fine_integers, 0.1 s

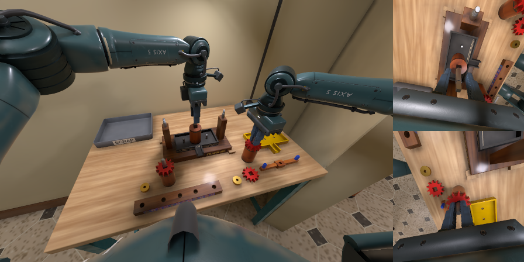R 423 -233 106, 0 0 -100, 98 18 0, 11. L 505 -26 159, 0 0 -100, -98 -18 0, 34. Base. Head -4 42. Camera 113 -5 439, 74 -5 -67, -7 -100 0
42289,-23321,10600,-20064,-24124,9,1114,50487,-2636,15888,24125,-20122,-40,3419,0,0,0,-656,7292

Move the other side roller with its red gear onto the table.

42300,-23318,10497,-20062,-24126,27,2514,50588,-2645,15888,24212,-20018,-42,619,-1,-9,0,-659,7287
